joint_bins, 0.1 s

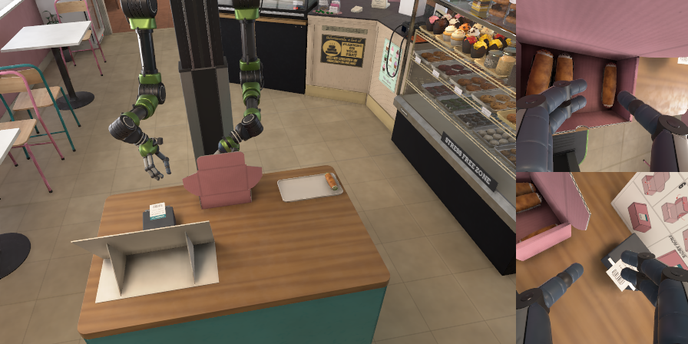R joints 15 7 95 37 -114 10, 556 -212 192, 53 37 -76, 81 -49 32, 45, tips 0 -31 145, 12 31 147, -12 30 146. L joints -8 -3 90 67 -66 77, 516 20 132, 34 -39 -85, 0 -91 42, 37, tips 0 28 145, 12 -26 147, -12 -26 147. Torso joints 781. Base. Camera 1808 10 1123, -78 10 -62, 16 99 -4

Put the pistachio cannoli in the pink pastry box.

128 128 128 128 128 128 90 128 128 128 128 128 128 128 128 128 140 127 134 122 116 127 74 128 128 128 128 128 128 128 128 128 128 128 128 128
